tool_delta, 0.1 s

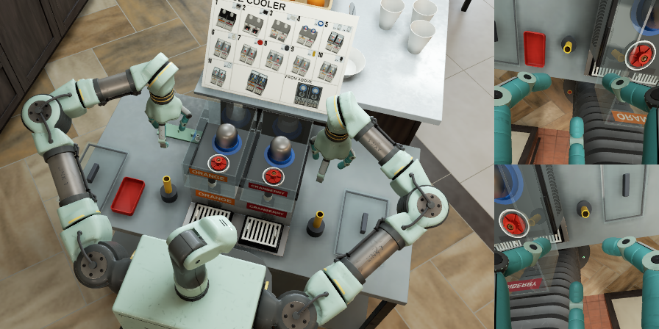R 260 1142 744, 0 100 1, 59 0 -81, 64, tips 0 -40 147, 35 20 146, -35 20 146. L -174 1144 847, 0 100 0, 91 0 42, 64, tips 0 40 147, 35 -20 146, -35 -20 146. Base. Camera 1512, 3 84 54, 100 -4 0

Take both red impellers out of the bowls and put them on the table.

R466444475500500495501t500500500i500501500m499500500 L470559476500500505501t500500500i500500500m500500500
